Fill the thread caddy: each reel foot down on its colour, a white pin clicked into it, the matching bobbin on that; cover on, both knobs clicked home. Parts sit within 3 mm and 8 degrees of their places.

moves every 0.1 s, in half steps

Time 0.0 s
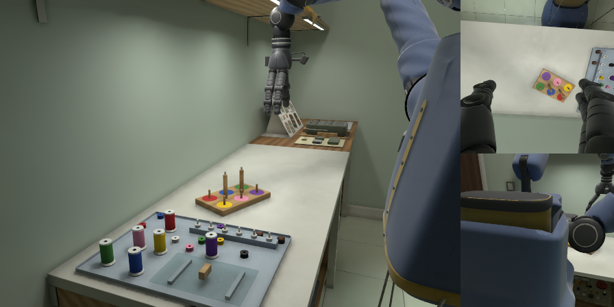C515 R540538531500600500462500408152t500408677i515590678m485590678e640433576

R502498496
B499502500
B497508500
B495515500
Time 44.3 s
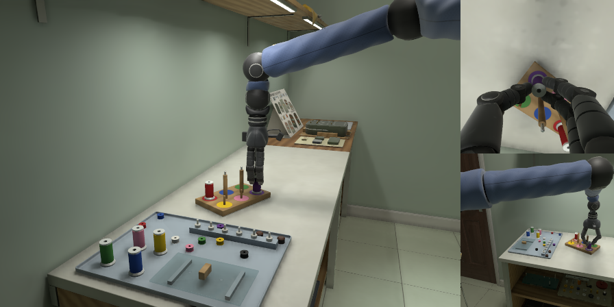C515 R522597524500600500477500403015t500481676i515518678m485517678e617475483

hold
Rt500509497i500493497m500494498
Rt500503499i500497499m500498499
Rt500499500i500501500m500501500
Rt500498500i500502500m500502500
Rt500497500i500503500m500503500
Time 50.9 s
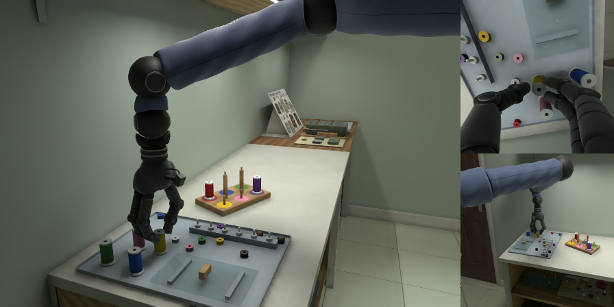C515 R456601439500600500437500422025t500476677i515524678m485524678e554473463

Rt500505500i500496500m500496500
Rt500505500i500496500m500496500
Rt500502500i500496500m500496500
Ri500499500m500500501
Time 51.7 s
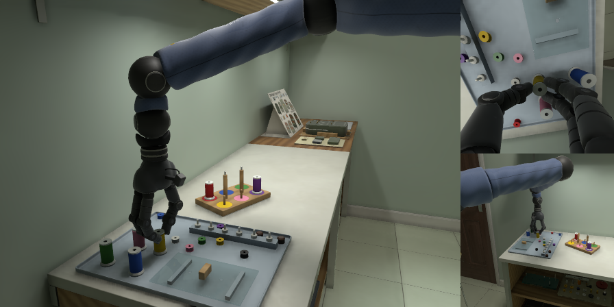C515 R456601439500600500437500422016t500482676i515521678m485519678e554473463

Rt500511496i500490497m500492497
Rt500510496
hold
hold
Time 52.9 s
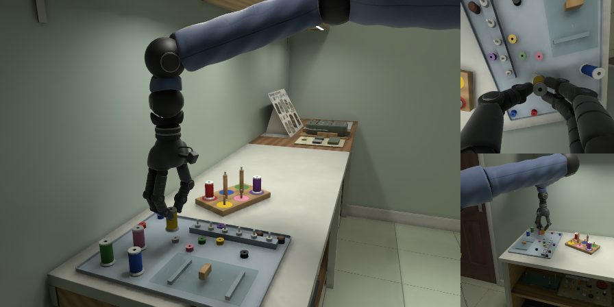C515 R464590451499600500436499423015t500482676i515521678m485519678e564467467

R554470581
R557472584501502498500
R558474587e559494524
R558478587501502498500e558494521
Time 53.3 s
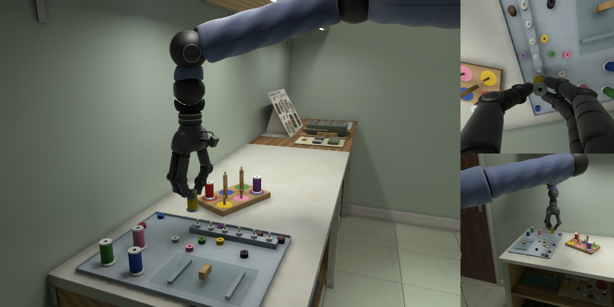C515 R476585469500600500436499423015t500482676i515521678m485519678e578465473

R557478588e555500520
R556480586500502500500e551506518
R556484586e552504516
R554490581503502499500e543504512
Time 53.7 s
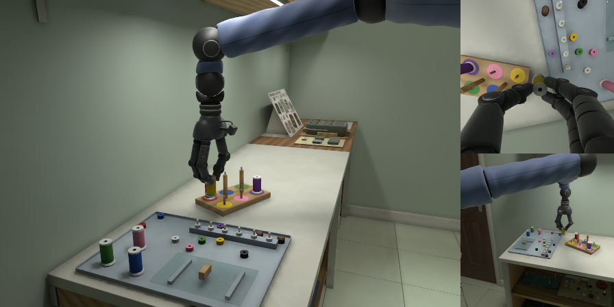C515 R488582488499600499435499424015t500482676i515521678m485519678e591465477

R546494568503502499500e531506509
R536498553e519508506
R527506538
R518512523
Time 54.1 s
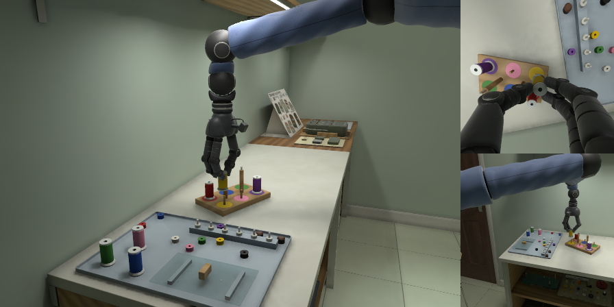C515 R494583498500600500434499425015t500482676i515521678m485519678e597466479

R509512510500502500500
R504512502
R502508496
R502504496
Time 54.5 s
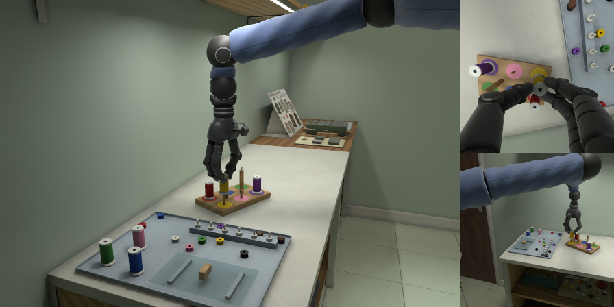C515 R495586500500600499434499425015t500482676i515521678m485519678e598467480

R502498496502500501500i500489496
hold
hold
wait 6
R502498496
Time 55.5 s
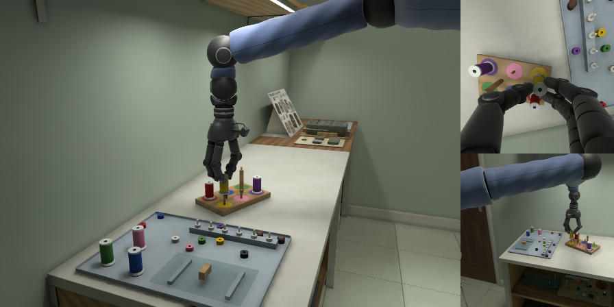C515 R495586500500600500434500425015t500482676i515521678m485519678e598467480

R502500496
R502502496
R502504496
R502504496
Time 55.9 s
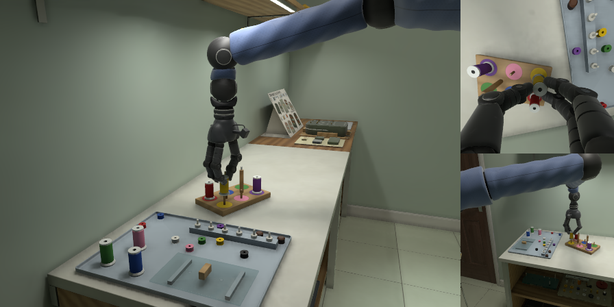C515 R495588499500600500434500425015t500482676i515521678m485519678e598468480

R502506496
R501506498
R501508498
R502508496
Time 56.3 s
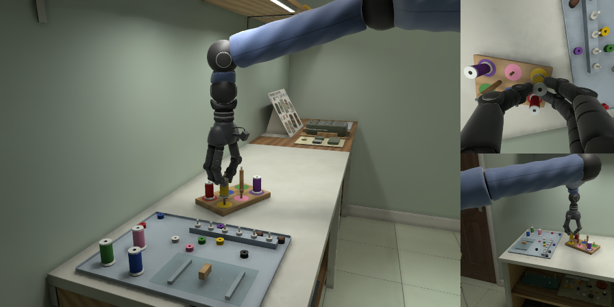C515 R495590500500600500434500425015t500482676i515521678m485519678e597469480

R502508496
R502506496
R502506496
R502506496
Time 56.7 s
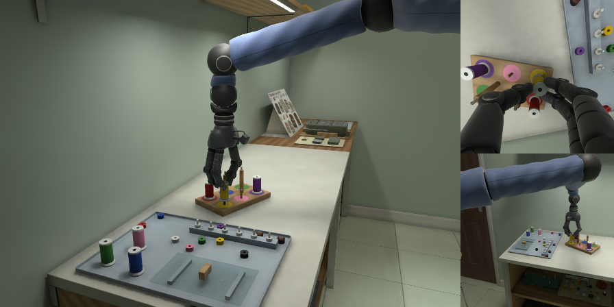C515 R495592499500600500434500425015t500482676i515521678m485519678e597470480

R501506498
R501506498
R502508496
R502508496t500509497
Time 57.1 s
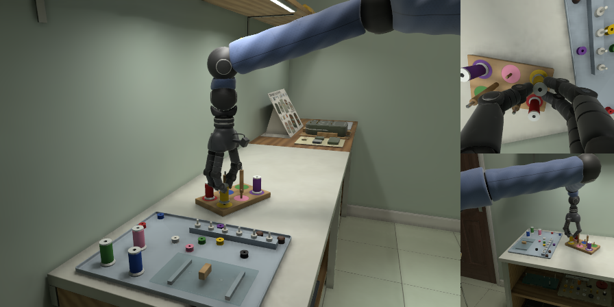C515 R495594499500600500434500425015t500482676i515521678m485519678e597471480

R502506496
R501506498
R501506498
R501504498
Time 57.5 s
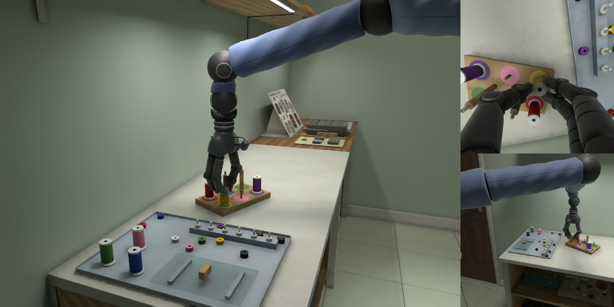C515 R495596499500600500434500425015t500482676i515520678m485518677e596472480

Re490500498
R502500496
R502496496
hold
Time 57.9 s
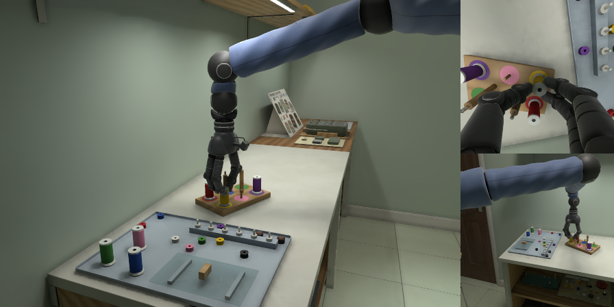C515 R495597499500600500434500425015t500482676i515520677m485518677e596471480

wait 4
Rt500506498i500494498m500496499
Rt500501500i500499500m500499500
Rt500499500i500501500m500501500
Rt500498500i500503500m500503500
Rt500497500i500504500m500504500
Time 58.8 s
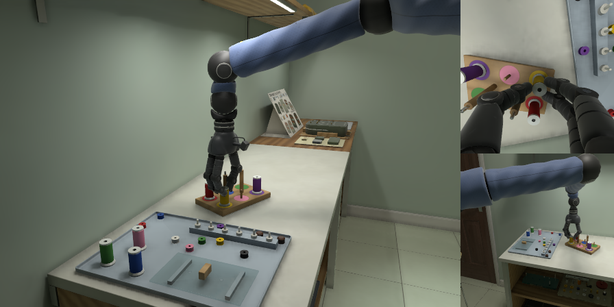C515 R495597499500600500434500425019t500480677i515522678m485520678e596471480

Rt500493500i500506500m500506500
Rt500493500m500506500
Ri500501500m500503500
hold
hold
